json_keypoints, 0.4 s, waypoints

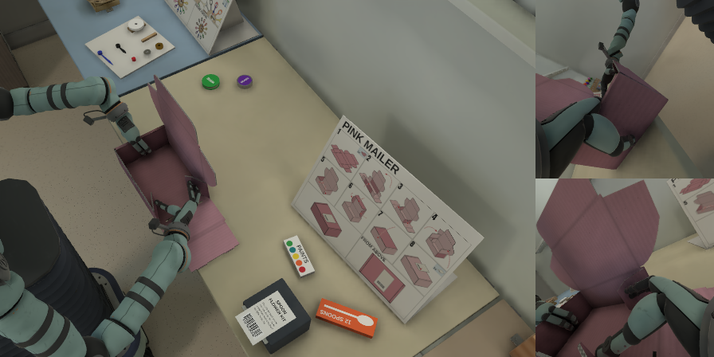R 478 -83 50, -2 97 -24, 100 2 1, 81, tips 12 -11 103, 18 88 105, 3 89 105. L 475 115 21, 26 -19 -95, -5 98 -21, 5, tips 11 -32 103, 18 -49 104, 3 -50 105. Base. Camera 289 -825 1207, 30 47 -83, 84 -54 0
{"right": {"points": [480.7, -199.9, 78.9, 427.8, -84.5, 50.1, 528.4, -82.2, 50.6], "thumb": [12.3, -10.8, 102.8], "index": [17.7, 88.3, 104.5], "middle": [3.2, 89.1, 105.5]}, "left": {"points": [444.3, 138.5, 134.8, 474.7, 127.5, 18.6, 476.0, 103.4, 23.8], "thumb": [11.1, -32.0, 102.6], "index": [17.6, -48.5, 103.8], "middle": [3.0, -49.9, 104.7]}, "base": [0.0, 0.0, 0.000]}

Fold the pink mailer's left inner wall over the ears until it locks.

{"right": {"points": [480.9, -181.0, 79.0, 428.1, -65.6, 50.2, 528.7, -63.3, 50.5], "thumb": [12.7, -12.9, 102.3], "index": [17.9, 91.2, 103.4], "middle": [3.3, 89.3, 105.4]}, "left": {"points": [443.7, 137.2, 122.9, 474.8, 125.2, 7.2, 475.7, 105.6, 11.2], "thumb": [14.7, -45.0, 98.1], "index": [17.2, -41.5, 101.1], "middle": [3.2, -44.8, 102.2]}, "base": [-0.2, 0.0, 0.000]}
